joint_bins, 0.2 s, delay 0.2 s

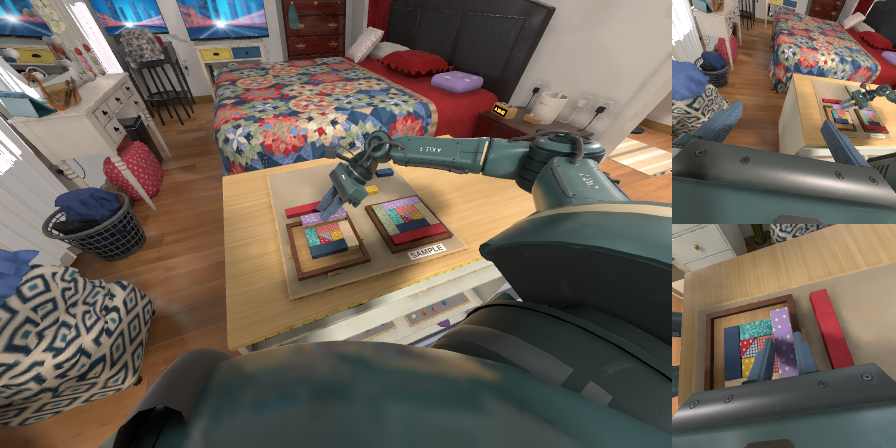R joints 75 64 -86 95 -61 55 -61, 489 -227 864, 14 65 -74, 98 -20 0, 27. L joints 32 76 63 143 -59 105 42, 222 295 1209, 85 -29 -45, -33 -94 -1, 110. Torso joints 332. Base. Head -30 46. Camera 99 -40 1261, 60 -35 -72, -50 -87 0

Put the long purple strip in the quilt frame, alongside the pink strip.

127 129 127 130 127 125 129 0 128 128 128 128 128 128 128 255 128 128 128 128 128 128
